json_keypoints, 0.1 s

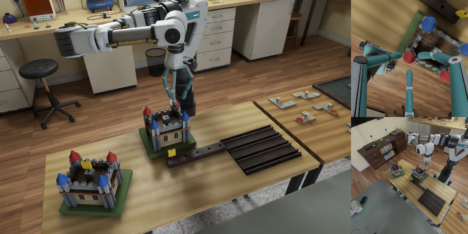R 361 -257 174, -2 -1 -100, -19 -98 2, 43, tips 0 -28 200, 24 14 199, -25 14 200. Base. Camera 1082 -665 720, -69 38 -61, 51 86 -4
{"arm": {"points": [364.1, -255.3, 294.4, 367.2, -225.8, 173.9, 355.1, -288.1, 175.0], "thumb": [0.0, -28.1, 199.7], "index": [24.4, 13.7, 199.2], "middle": [-24.6, 14.0, 199.8]}, "base": [0.0, 0.0, 0.000]}

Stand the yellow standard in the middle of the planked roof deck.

{"arm": {"points": [391.5, -276.2, 311.4, 401.1, -249.3, 190.6, 376.3, -307.7, 192.3], "thumb": [0.0, -28.0, 199.7], "index": [24.7, 13.8, 199.3], "middle": [-24.6, 14.2, 199.8]}}
